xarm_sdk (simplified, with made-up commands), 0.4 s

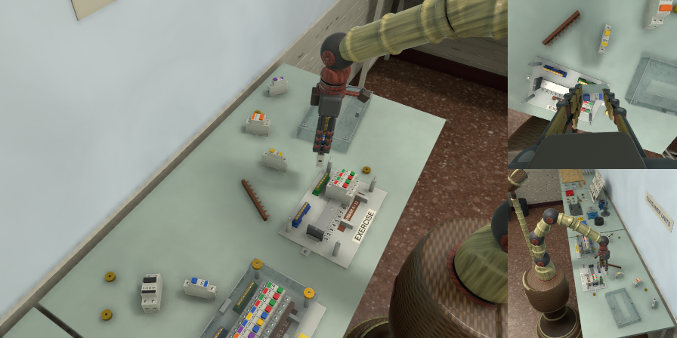R 495 -210 184, 1 -1 -100, 21 -98 1, 43. Base. Camera 390 632 975, 23 -63 -74, -94 -34 0
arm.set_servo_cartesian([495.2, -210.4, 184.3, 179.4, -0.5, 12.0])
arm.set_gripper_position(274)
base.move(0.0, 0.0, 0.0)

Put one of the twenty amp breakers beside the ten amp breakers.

arm.set_servo_cartesian([456.1, -165.8, 184.4, 179.7, -0.1, 47.4])
arm.set_gripper_position(212)
base.move(-0.1, -0.1, 0.0)
